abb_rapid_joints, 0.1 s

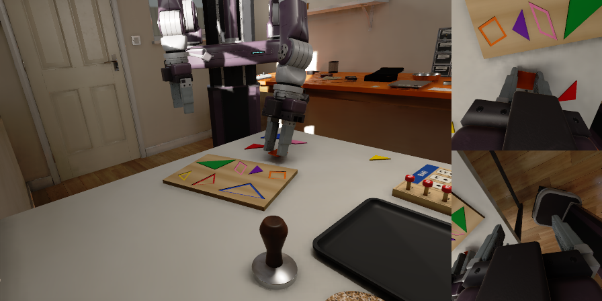R joints 2 11 52 98 1 19 65, 369 -199 119, 0 0 -100, -93 -37 0, 94. L joints -12 61 22 65 32 24 -75, 563 31 32, 16 -25 -95, -85 -53 0, 34. Torso joints 768. Camera 1194 -121 277, -93 4 -35, 7 99 -8
T_ROB_R: MoveAbsJ [2.1,10.7,52.2,98.2,0.6,18.9,65.4], vmax, fine, tool0;
T_ROB_R: g_MoveTo 94.0;
T_ROB_L: MoveAbsJ [-12.2,60.7,21.8,64.8,32.3,23.6,-74.7], vmax, fine, tool0;
T_ROB_L: g_MoveTo 34.5;
Set_torso [767.7];

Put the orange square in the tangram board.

T_ROB_R: MoveAbsJ [2.1,10.7,52.2,98.1,0.6,19.0,65.4], vmax, fine, tool0;
T_ROB_L: MoveAbsJ [-14.1,67.5,11.9,60.6,17.0,26.4,-43.0], vmax, fine, tool0;
T_ROB_L: g_MoveTo 29.6;
